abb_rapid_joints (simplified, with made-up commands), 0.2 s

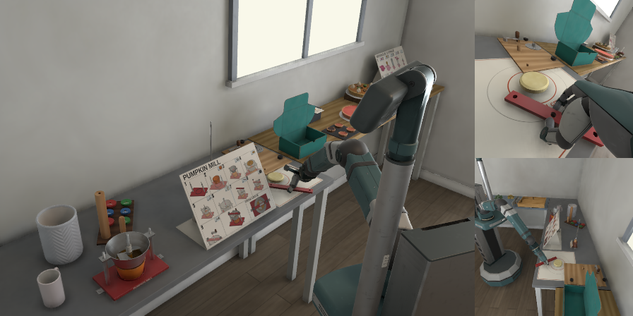R joints 6 64 68 7 36, 808 -51 -2, 20 33 -92, 83 -56 -2, 10, tips 19 28 107, 18 63 108, 6 44 64. Torso joints 569. Base. Camera -640 687 1039, 83 -28 -48, -31 -95 2
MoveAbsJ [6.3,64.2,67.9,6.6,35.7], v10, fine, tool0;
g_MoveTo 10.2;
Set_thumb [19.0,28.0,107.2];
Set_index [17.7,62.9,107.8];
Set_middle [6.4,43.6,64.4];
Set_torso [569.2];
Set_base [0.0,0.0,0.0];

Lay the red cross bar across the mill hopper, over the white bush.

MoveAbsJ [6.3,64.3,67.7,7.0,35.8], v10, fine, tool0;
g_MoveTo 0.0;
Set_thumb [19.6,50.3,94.7];
Set_index [22.8,40.8,93.6];
Set_middle [6.4,43.5,64.2];
Set_base [-0.1,0.0,0.0];
